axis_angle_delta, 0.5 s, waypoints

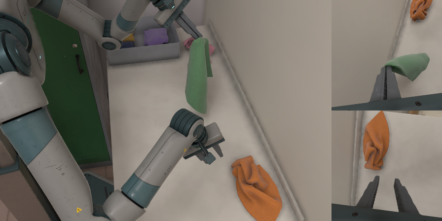R 571 -329 170, 42 13 -90, -91 6 -42, 40. L 653 47 369, 62 -21 -76, -78 -31 -55, 3. Base. Camera 258 -855 1029, 20 65 -73, 95 -30 -1

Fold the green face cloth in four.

right position: 0.0 0.0 0.0
left position: 0.0 -0.3 0.0; rotation: -0.64 0.35 0.68 29.0; gripper: 0.0
base: 0.0 0.0 0.0
